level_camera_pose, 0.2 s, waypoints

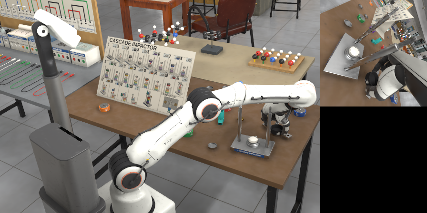R 441 1019 1427, 22 96 19, -66 0 75, 30, tips 22 31 177, 22 102 178, 9 63 90, -14 58 81, -31 59 73. Base. Camera 1083, -4 52 85, 100 7 0
R610755607522596519434500575030t500500500i500500500m500500500r500500500l500500500 B500500500

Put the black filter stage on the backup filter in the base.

R605750612525596516444500583015t501519495i502480496m500501499r500502499l501500500
